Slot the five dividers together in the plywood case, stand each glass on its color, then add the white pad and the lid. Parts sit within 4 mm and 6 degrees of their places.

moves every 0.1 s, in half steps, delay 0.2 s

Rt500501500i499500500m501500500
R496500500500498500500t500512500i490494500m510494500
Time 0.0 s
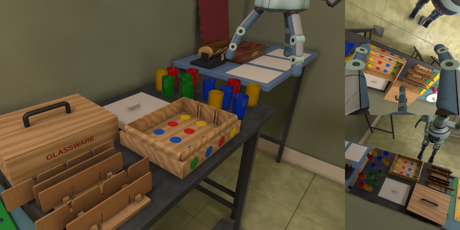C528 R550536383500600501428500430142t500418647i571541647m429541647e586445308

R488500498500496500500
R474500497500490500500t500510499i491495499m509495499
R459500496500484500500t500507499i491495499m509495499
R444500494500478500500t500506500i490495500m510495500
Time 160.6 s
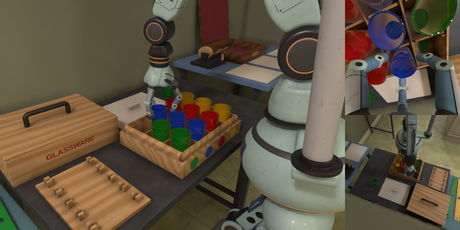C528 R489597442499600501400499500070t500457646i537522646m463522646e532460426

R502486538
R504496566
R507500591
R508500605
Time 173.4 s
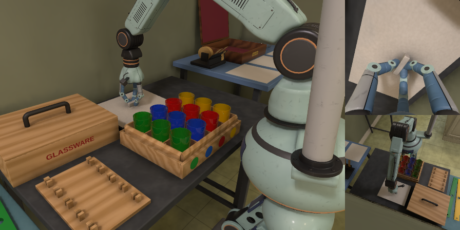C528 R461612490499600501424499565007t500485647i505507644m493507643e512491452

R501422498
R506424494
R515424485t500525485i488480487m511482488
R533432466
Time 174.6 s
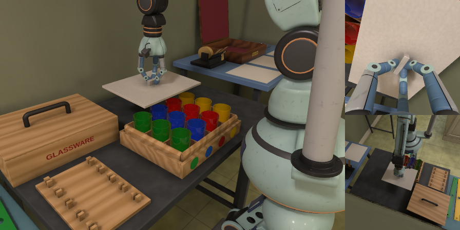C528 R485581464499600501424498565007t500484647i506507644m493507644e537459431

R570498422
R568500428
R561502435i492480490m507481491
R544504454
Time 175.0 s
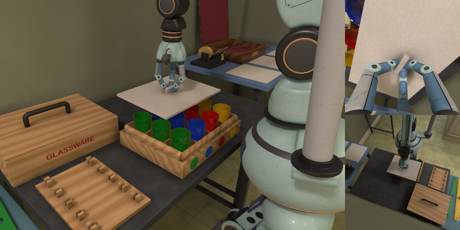C528 R500581448499600501423498564007t500484647i506506644m493506644e548451422

R526506473
R510516490
R502522497
R500516500
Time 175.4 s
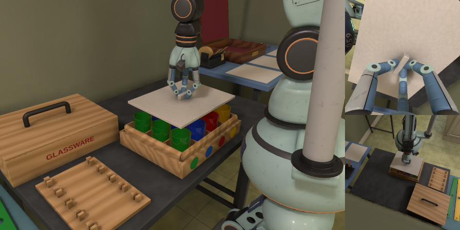C528 R508582439499600501423499564007t500484647i506506644m493506644e555449417

hold
hold
Rt500527483i493480490m507481490
R498500499
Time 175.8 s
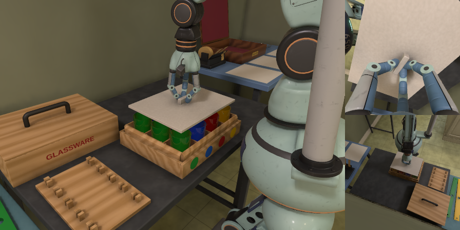C528 R508585439499600500423499564007t500484647i506506644m493506644e553449419

R498506499499498497500
R500512500
R501518498499498497500
R503522499498498499500
R500520500
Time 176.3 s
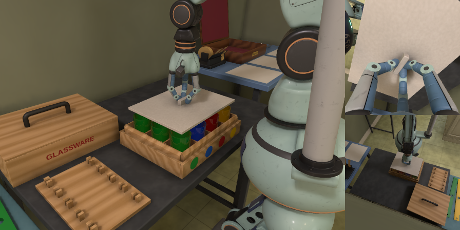C528 R508586439500600500423500564007t500484647i506506644m493506644e551450419

R500518500
R500512500
R500506500
Rt500528482m506481491
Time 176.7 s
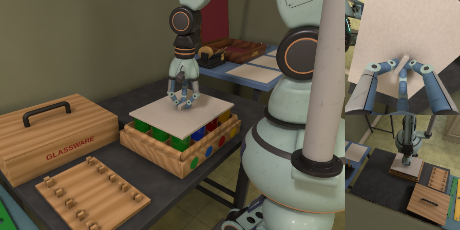C528 R508591439501600499422501563007t500484647i506506644m493506644e547452421

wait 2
Rt500515492i495492496m505493496
Rt500500501i499500500m501500500
R500500500t500498500i502501500m498501500
Rt500496500i504501500m496501500
Rt500493499i511504500m491503500
R500498500t500493499i514505501m488504501
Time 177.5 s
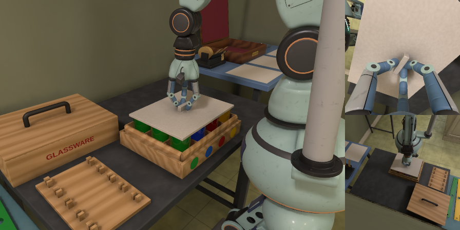C528 R508591439501600499422501563011t500481647i507508645m492508644e546452421

R500486500t500497500i510504502m491504502
R500472500t500501500i505501501
R494464499i501500501m499501501
R481466497t500497500i504502501m496502501
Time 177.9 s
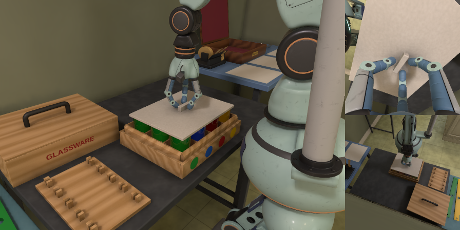C528 R508590439501600499422501563030t500475646i518512646m482511645e547452421

R455478495
R429492495500502500500t500497500
R409500491
R398502489500502500500i501500500
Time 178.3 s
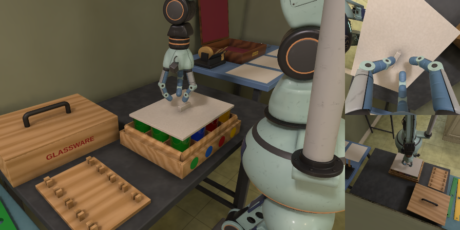C528 R502583438501600499422501563036t500473647i522513647m478513647e551450419

R394502489500502500500
R396500490
R397500488499502502500
R395500487501502503500
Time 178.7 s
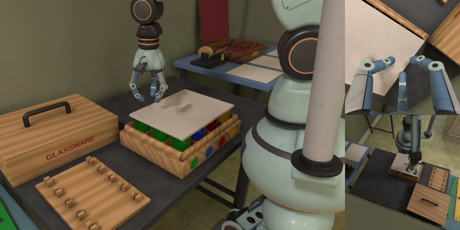C528 R480583435502600500424502565038t500473646i523513647m477513647e538456420

R394500489501502503500
R396500490
R394502489501502503500
R397502488501504503500
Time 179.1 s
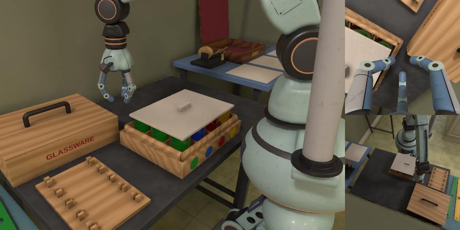C528 R460583433501600500424501566038t500473646i523513647m477513647e524464421

R395500487
R396500490
R396500490501502503500
R394500489
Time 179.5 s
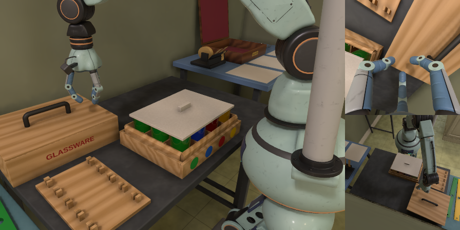C528 R435583430501600500426501567038t500473646i524513647m477513647e511476420

R398500489501502503500
R407500490
R432500494
R458500497
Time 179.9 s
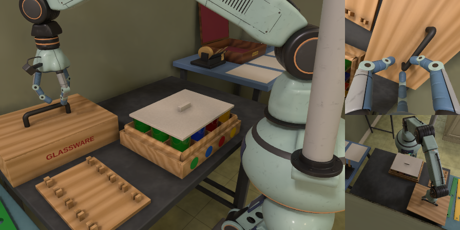C528 R413583428501600500427500568038t500473646i524513647m477513647e497494418

R482498499
R494498499499502502500
hold
hold
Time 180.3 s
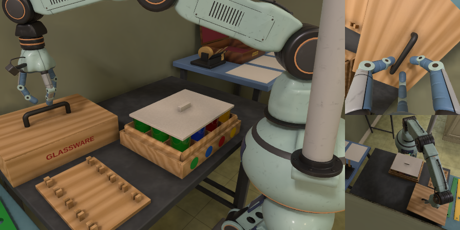C528 R405583427500600500427500568038t500473646i524513647m477513647e491507418

R499512502
R499524502
R498530499
R498528499
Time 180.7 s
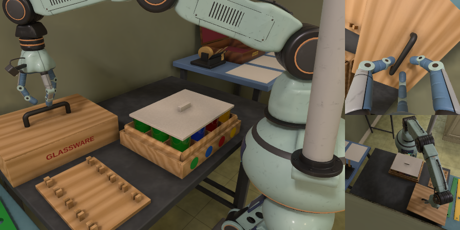C528 R405585427500600500427500569038t500473646i524513647m477513647e491508418

R500522500
R500514500t500506500i494497500m505497500
R500508500t500512500i489494500m510494500
R500506500t500512500i489494500m511494500
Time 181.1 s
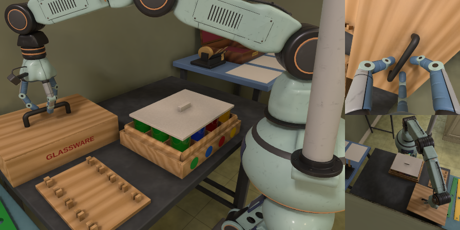C528 R405590427500600500427500569038t500473646i524513647m477513647e490510418

Rt500511500i490494499m510494500
Rt500503497i495497496m505497496
Rt500510493i487491490m513492490
Rt500518487i479486482m521487482
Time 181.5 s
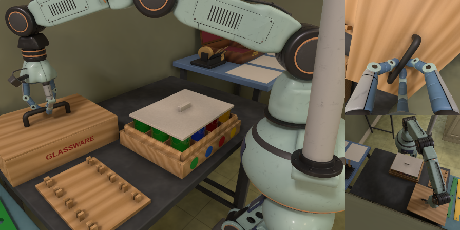C528 R405591427499600500427500569015t500483648i513508647m487508648e490511418

Rt500519489i480487484
Rt500521488i482487486m516487487
Rt500521489
Ri483487487
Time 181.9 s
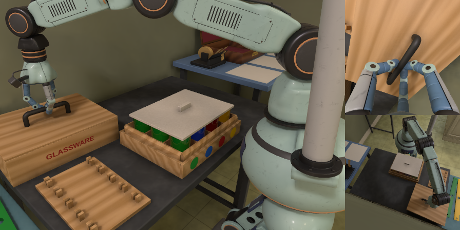C528 R405592427500600500427500569006t500484645i506506642m495507641e490511418

hold
hold
hold
R502494501
R502492501
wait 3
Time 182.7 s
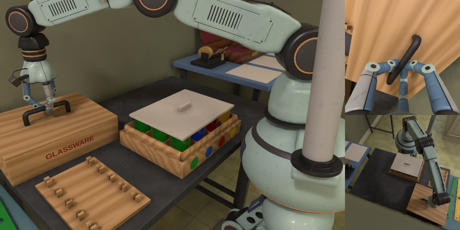C528 R405591427500600500427500569006t500484646i506507642m494507642e490511418

R501482498
R501466498
R500450500
R500438500
R500436500
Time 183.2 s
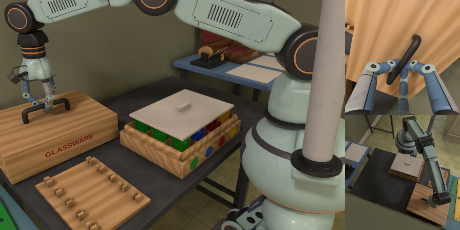C528 R405588427500600500427500569006t500484646i506507642m494507642e490509418

R502438501
R500438500
R503438499
R515440502
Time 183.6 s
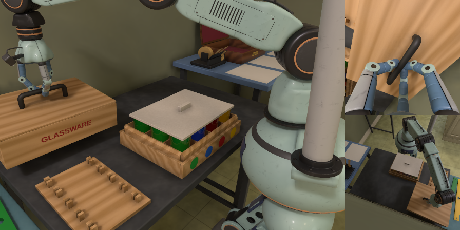C528 R405576427499600500427500569006t500484646i506507642m494507642e492506418

R532440504
R558438507
R580440508500498500500
R595444509
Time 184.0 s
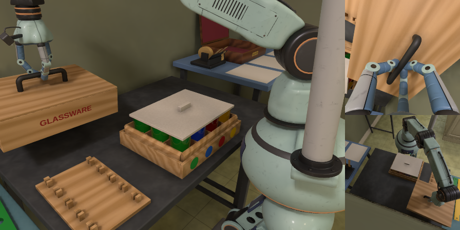C528 R408563427499600500427500569006t500484646i506507642m494507642e495498418

R602454511
R604472510501498498500
R606486511
R608494512
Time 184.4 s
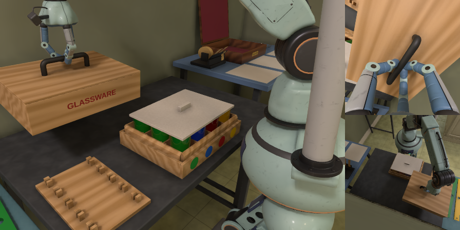C528 R427552430499600500427499568006t500484646i505506642m494507642e512473418

R610496513498498499500
R611496511
R610496513499498497500
R608496512
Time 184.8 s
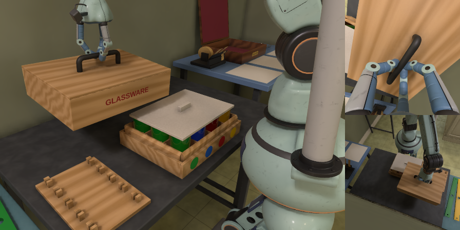C528 R447551432499600500426499567006t500484646i505506642m494507642e532458418

R606496511501498498500
R606494511
R609494510
R608496512499498497500
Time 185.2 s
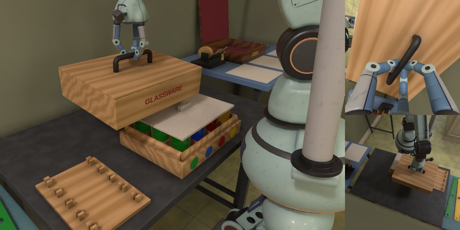C528 R471551435499600500425499566006t500484646i505506642m494507642e550450416

R605498513
R593502510
R576506508501498498500
R545516505
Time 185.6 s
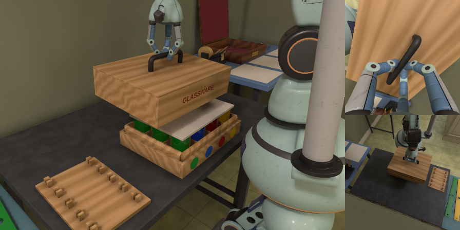C528 R497551437499600500424499565006t500484646i505506642m494507642e569445411

R521522503
R506514501
hold
hold
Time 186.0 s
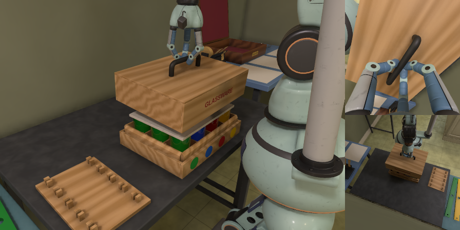C528 R508555439499600501423499564006t500484646i505506642m494507642e575445408

hold
hold
R497500501
hold
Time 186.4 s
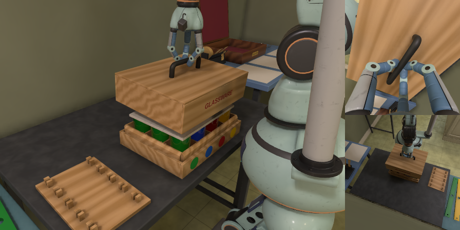C528 R508556439499600501423499564006t500484646i505506642m494507642e575445408

hold
hold
R503498499498500499500
R505498496
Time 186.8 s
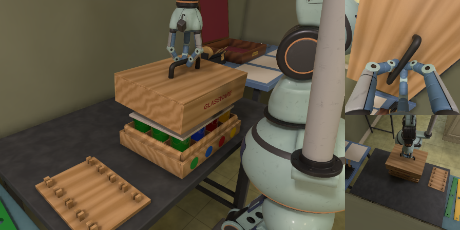C528 R508556439500600501423499564006t500484646i505506642m494507642e574445408

R506506494498498499500
R506516494499498497500
R504530497
R500542500
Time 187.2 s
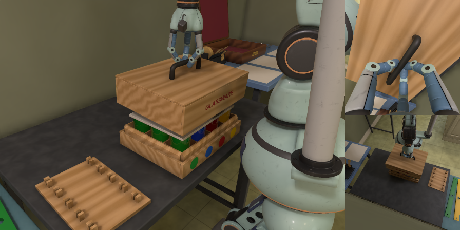C528 R509557438500600500423500564006t500484646i505506642m494507642e574445408

R500546500
R500544500
R500536500
R503528499
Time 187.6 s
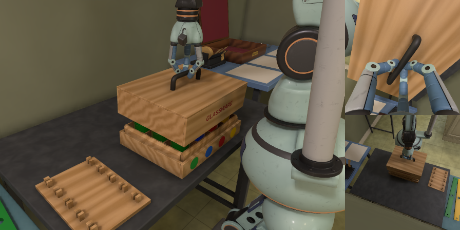C528 R509566438501600499423501564006t500484646i505506642m494507642e568446411

R502520501
R500518500
R500520500
R501520498
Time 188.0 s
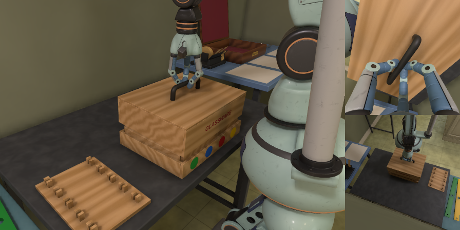C528 R509573438501600500423501564006t500484646i505506642m494507642e562447414

R501518498
R500516500
R500516500
R500516500
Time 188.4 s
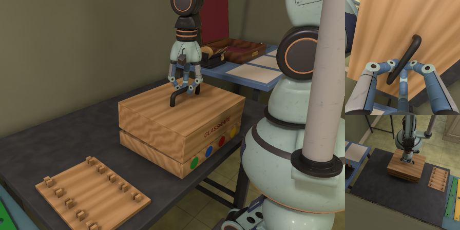C528 R509578438501600500423501564006t500484646i505506642m494507642e558448416

R503512499i483487487m516488488
R502508501t500513492m517491488
hold
hold
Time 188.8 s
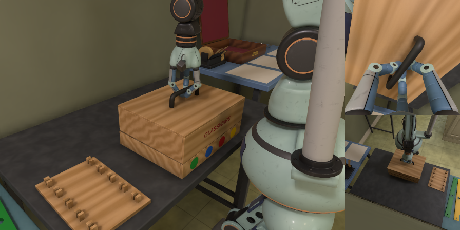C528 R509582438501600499423501564000t500492642i505503641m494503641e555449417

Ri482490487m517491488
hold
R501500498i483491487
Rt500506496i490495493m509495494
R500498500t500492502i506504501m494504502
Rt500483504i517511504m483510505
Rt500483504i517511505m483511505
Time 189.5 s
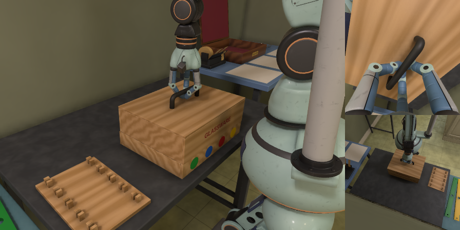C528 R509583438501600500423501564000t500492642i505502642m495502641e554449418

R500498500
R500496500
R500486500
R500472500
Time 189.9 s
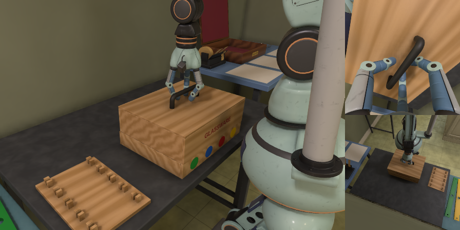C528 R509582438501600500423501564034t500474647i521512646m479512646e555449417

R500450500i501500500
R500436500
R500430500
R500430500
